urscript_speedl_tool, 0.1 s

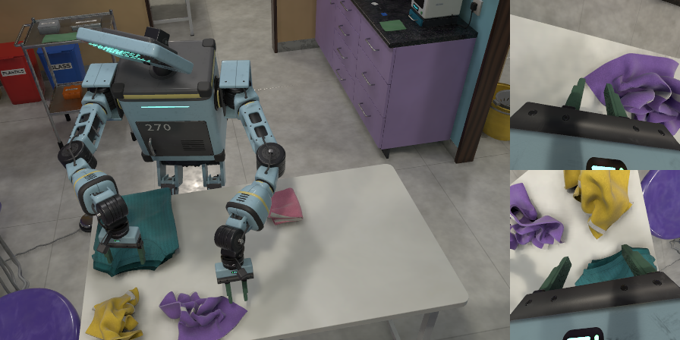R -454 1192 982, -1 100 -6, -100 -1 6, 93. L -113 1300 906, 6 94 -34, -99 0 -16, 36. Base. Camera 2172, -3 65 76, 100 5 0

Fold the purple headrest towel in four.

speedl(in_tool([0.000, 0.000, 0.000, 0.00, 0.00, 0.00]), a=5) # right
rq_move(39) # right
speedl(in_tool([-0.031, -0.008, 0.110, -0.01, 0.14, -0.03]), a=5) # left
rq_move(149) # left
set_base([0.000, 0.000, 0.00])
